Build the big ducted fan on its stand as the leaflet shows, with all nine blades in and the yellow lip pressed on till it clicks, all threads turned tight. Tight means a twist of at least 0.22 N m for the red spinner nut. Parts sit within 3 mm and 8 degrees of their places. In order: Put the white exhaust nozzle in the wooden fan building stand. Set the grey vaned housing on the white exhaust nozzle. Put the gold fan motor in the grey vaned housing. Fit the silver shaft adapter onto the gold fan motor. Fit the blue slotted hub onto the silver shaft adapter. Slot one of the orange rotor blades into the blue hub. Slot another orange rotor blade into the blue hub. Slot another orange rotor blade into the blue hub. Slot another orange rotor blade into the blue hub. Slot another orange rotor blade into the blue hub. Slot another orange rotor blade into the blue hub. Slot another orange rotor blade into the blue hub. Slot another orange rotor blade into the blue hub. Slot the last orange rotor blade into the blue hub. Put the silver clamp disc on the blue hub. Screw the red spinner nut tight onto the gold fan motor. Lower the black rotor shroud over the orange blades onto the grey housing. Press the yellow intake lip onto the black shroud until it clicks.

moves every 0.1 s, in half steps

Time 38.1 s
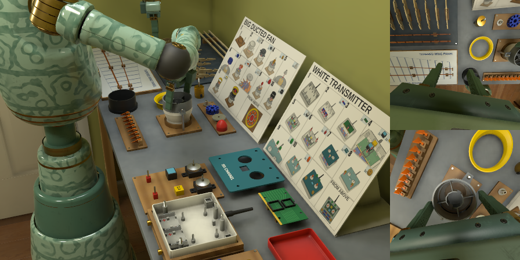C529 R478691642482598509547500588108e480625565 L458660710500600500506500400060e407594760

L499498498
R499486498500498500500 L511508495500510500500
R501466497500494500500 L527524487500524500500
R506458484499466498500 L547540477500538500500
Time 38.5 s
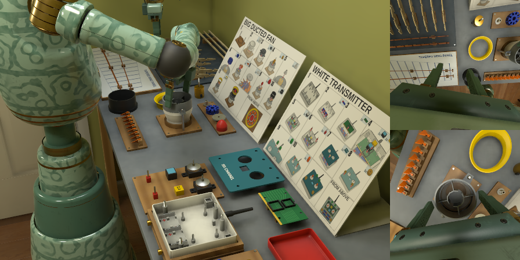C529 R477688642483598509545500589108e481623565 L460662709500600500498500400056e410595759

R511460463499428498500 L561552470500550500500
R515466453499402498500 L570558466500558500500
R516474450498394496500 L572560465501560497500
R517480447498394496500 L572560465501560497500
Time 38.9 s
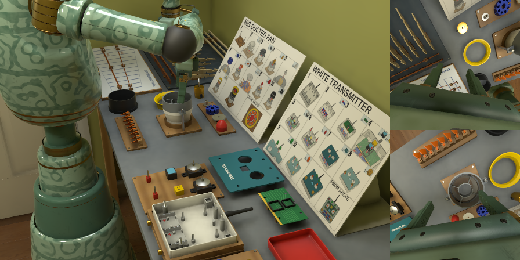C529 R480681633484599497483500599108e485611563 L475674702499600500459500409056e423605749

R519480447501392497500 L572560465499562498500
R519480448501392497500 L570558466499560498500
R518482449501392497500 L568556467500556496500
R518482454504394498500 L554546474500546496500
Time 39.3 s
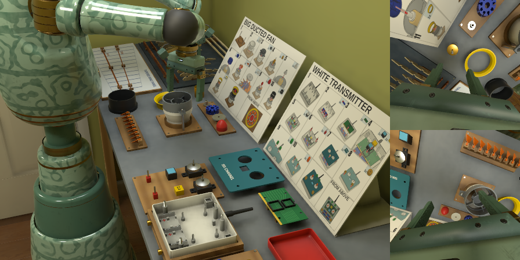C529 R485677622493599489418501557108e486600559 L490687696499600500424499435056e433615736

R519482453504392500500 L538532482501532497500
R518482454505392502500 L521516492501518497500
R518482454504394503500 L507504497
R516482455504394503500
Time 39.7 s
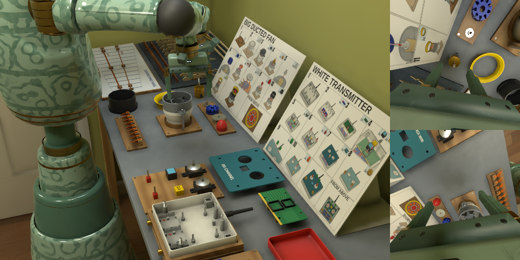C529 R489673612501600490402499481108e484591550 L495692693499600500415500448056e436618730

R516482455504392505500
R516482455504392505500
R516482455503392505500
R514482455501392506500
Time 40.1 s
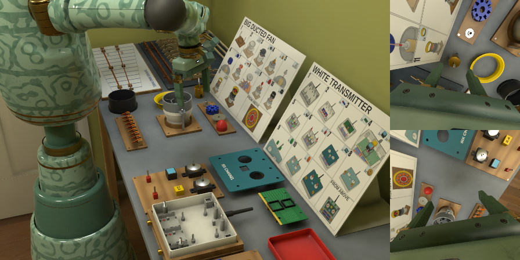C529 R493670602504600496446499416108e479585539 L495692693500600500415500447056e436618730

R514482455502394508500
R513484458502402508500
R510486462499414507500e479500466
R506490475497442504500e487506477
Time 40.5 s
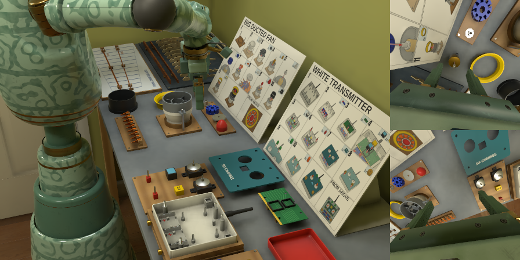C529 R496666593501600499515499401108e474582530 L495692693500600500415500447056e436618730

R502496490498476501500e496498495
Re501496502 Le501500502
hold
hold
